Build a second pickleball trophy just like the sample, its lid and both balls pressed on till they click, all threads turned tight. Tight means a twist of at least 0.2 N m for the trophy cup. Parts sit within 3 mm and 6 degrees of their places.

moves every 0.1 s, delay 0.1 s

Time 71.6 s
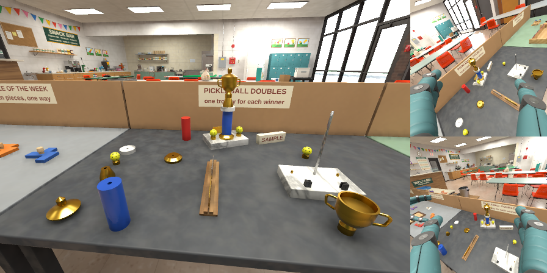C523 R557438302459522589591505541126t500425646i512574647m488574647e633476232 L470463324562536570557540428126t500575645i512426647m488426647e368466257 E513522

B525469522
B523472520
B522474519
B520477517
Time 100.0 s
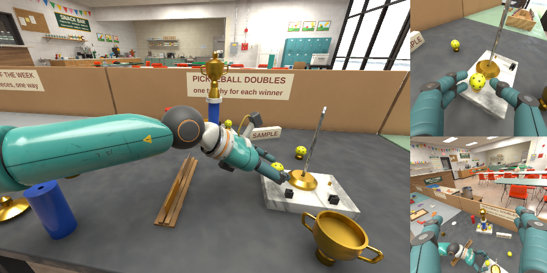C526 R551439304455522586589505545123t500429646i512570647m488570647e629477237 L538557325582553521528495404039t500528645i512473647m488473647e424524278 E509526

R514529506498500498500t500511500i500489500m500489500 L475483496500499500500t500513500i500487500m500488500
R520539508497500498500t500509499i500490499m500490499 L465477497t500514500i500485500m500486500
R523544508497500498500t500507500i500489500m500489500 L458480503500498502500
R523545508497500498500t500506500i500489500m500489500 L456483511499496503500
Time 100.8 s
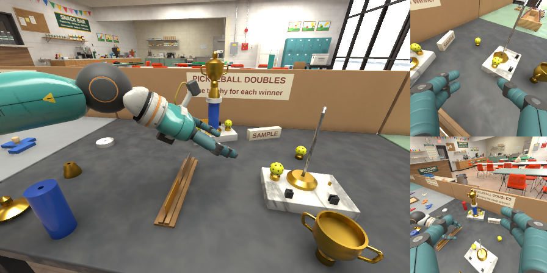C526 R569477312457533584589504545077t500448646i512543647m488543647e630502216 L502543333575558531540497408067t500543645i512458647m488459647e396512274 E509526

R517547514497500497500t500508500i500488500m500488500 L455489518499494503500
R515549515497500498500t500509500i500488500m500488500 L454489518499494503500
R513549516496500498500t500509500i500495500m500495500 L454489518500494503500
R511547518496500498500t500509500i500495500m500495500 L455489518500495503500
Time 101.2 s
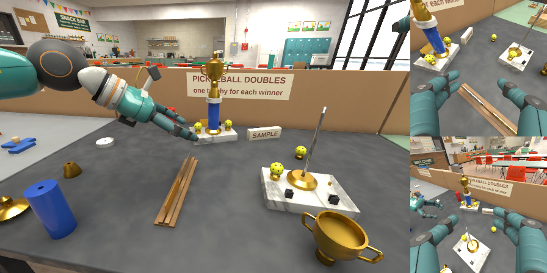C526 R575499320457538582589503545056t500458646i512532647m488532647e627510211 L481539341570562537548499412067t500543645i512458647m488459647e385503271 E509526

R509547519497501497500t500511500 L457490517500495503500
R507548520497501497500t500503499i500496499m500496499 L462491515500495503500
R505547521497500498500t500512497i500488497m500488497 L473493510500496502500
R503547522497500498500t500505500i500499500m500499500 L483496507
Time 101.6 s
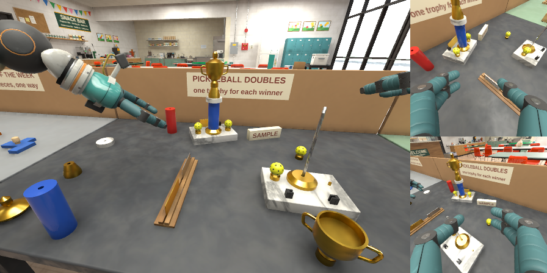C526 R578520329459544580589502545039t500468644i512525645m488525645e623517213 L466535347565564541553500415067t500543645i512458647m488459647e378497267 E509526

R501547524496500498500t500512498i500493499m500493499 L492498504
R499546525496501497500t500500501i500505501m500505501 L498499501500499500500
R498546525497501497500
R498545524497500498500i500505501m500505501
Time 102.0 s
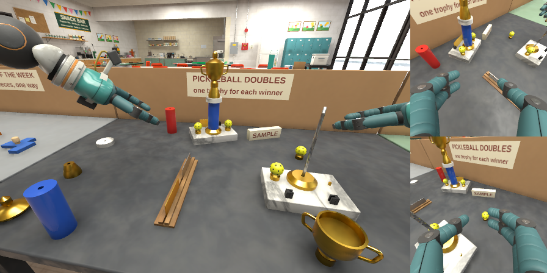C526 R578541340461549578590501544038t500471645i512527646m488527646e616523220 L465535348564564542554500416067t500543645i512458647m488459647e378496267 E509526

R498543523497500498500
R498538521498501498500
R498527515498501499500
R499517509498500499500
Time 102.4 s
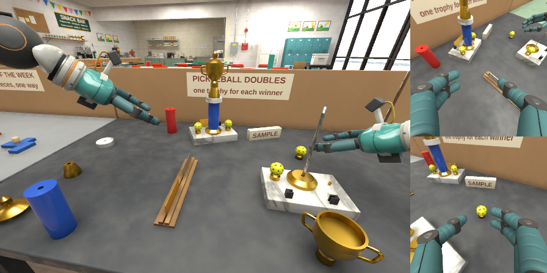C526 R577555347462552576590501544041t500470645i512529647m488529647e609526228 L465535348564564542554500416067t500543645i512458647m488459647e378496267 E509526

R500508505
R500503501
hold
hold
hold
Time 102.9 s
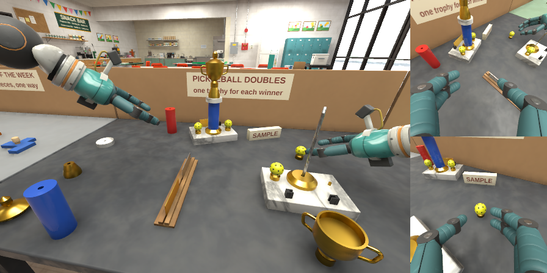C526 R577557349462553576590500544041t500470645i512529647m488529647e608526230 L465535348565564542554500416067t500543645i512458647m488459647e378496267 E509526

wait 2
R498503506
R495507513
R493511517
R493513518t500504500i500496500m500496500
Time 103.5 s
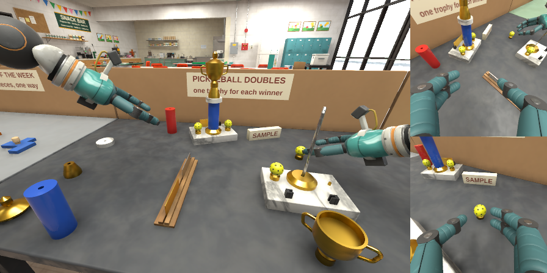C526 R575559352462553576590500544041t500470645i512529647m488529647e605527234 L465535348564564542554500416067t500543645i512458647m488459647e378496267 E509526

R493512516t500511500i500488500m500488500
R495509511t500511500i500488500m500488500 L500500500
R498506505t500503499i500497499m500497499
Rt500513496i500490497m500490497
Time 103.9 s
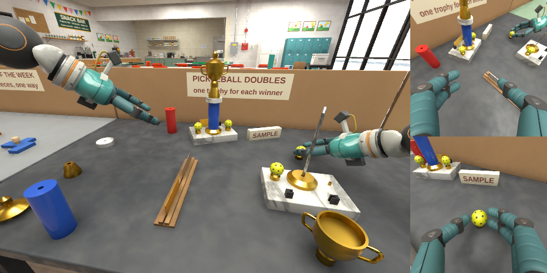C526 R573563358462553576590500544022t500480645i512519647m488519647e601527239 L465535348564564542554500416067t500543645i512458647m488459647e378496267 E509526

Rt500523490i500483493m500482493
Rt500530485i500477490m500476490
Rt500527486
Rt500527485i500478490m500477490
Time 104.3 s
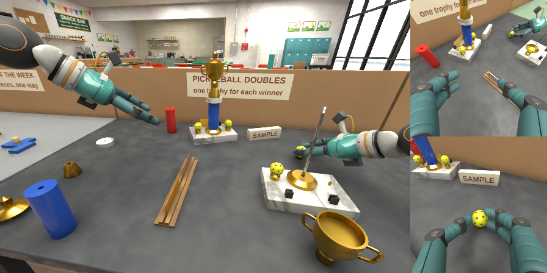C526 R573563358462553576590500544017t500483644i512517645m488517646e601527239 L465535348565564542554500416067t500543645i512458647m488459647e378496267 E509526

R500499500t500522490i500482494m500481493
R500494500t500518492i500485495m500484494
R500486498
R500479487
